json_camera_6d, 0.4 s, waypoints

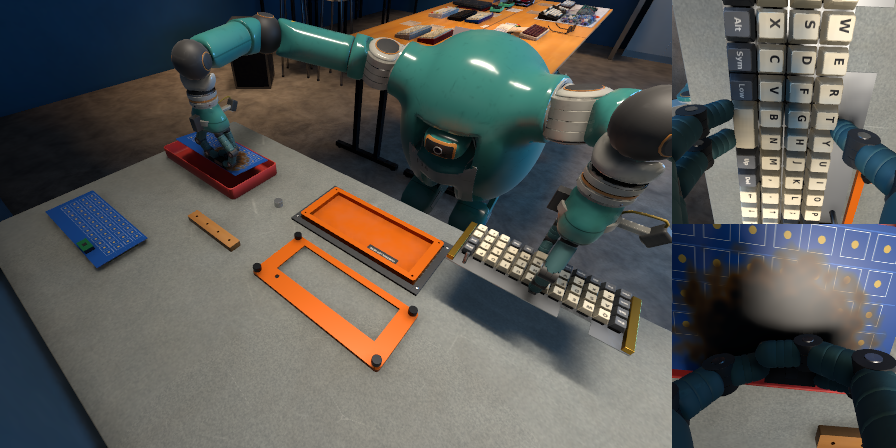R -282 -157 794, 0 71 71, 87 34 -35, 9, tips 0 -17 130, 12 -8 125, -12 26 132. L 318 65 485, 0 70 71, -65 54 -54, 66, tips 0 42 145, 12 -42 147, -12 -41 147. Base. Camera 501, 1 -72 -69
{"right": {"position": [-0.282, -0.157, 0.794], "rotation": [0.490, -0.617, 0.616, 0.872, 0.343, -0.349], "gripper": 0.009, "thumb": [0.000, -0.017, 0.130], "index": [0.012, -0.008, 0.125], "middle": [-0.012, 0.026, 0.132]}, "left": {"position": [0.318, 0.065, 0.485], "rotation": [0.764, 0.459, -0.455, -0.646, 0.543, -0.537], "gripper": 0.066, "thumb": [0.000, 0.042, 0.145], "index": [0.012, -0.042, 0.147], "middle": [-0.012, -0.041, 0.147]}, "base": [0.000, 0.000, 0.000]}

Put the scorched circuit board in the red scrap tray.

{"right": {"position": [-0.297, -0.164, 0.801], "rotation": [0.490, -0.617, 0.615, 0.872, 0.348, -0.346], "gripper": 0.000, "thumb": [0.000, 0.001, 0.118], "index": [0.012, -0.011, 0.123], "middle": [-0.012, 0.000, 0.120]}, "left": {"position": [0.318, 0.065, 0.484], "rotation": [0.763, 0.458, -0.455, -0.646, 0.543, -0.536], "gripper": 0.051, "thumb": [0.000, 0.013, 0.139], "index": [0.012, -0.018, 0.143], "middle": [-0.012, -0.018, 0.143]}, "base": [0.000, 0.000, 0.000]}
